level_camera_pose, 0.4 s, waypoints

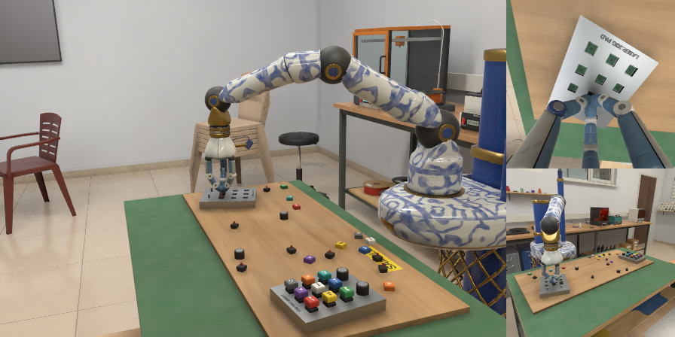R -104 402 1338, -1 100 1, -9 1 -100, 0, tips 0 -6 147, 6 3 147, -5 3 146. Base. Camera 462, -1 25 97, 100 4 0
R474600584499600501491501400000t500500500i500500500m500500500 B500500500

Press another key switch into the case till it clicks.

R474603585t500506497i492496496m507496496
